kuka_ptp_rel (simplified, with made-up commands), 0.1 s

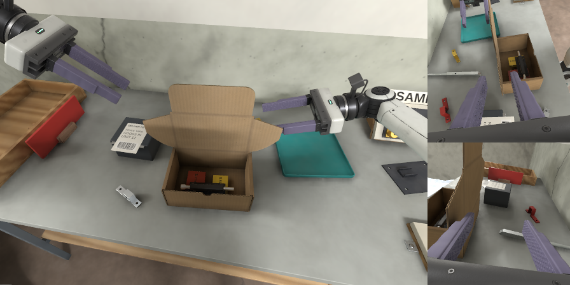R joints 61 32 -62 46 141 -79 -96, 587 -109 969, 0 97 -26, 100 0 0, 82. L joints 80 58 -66 76 -51 88 -70, 514 241 1092, 0 -77 -64, -100 0 0, 40. Torso joints 386. Base. Head 4 48. Camera 148 6 1353, 66 5 -75, 8 -100 0

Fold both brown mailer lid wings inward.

L: PTP_REL {A1 -0.94, A2 -0.94, A3 -0.22, A4 1.82, A5 -0.73, A6 -2.44, A7 1.24}
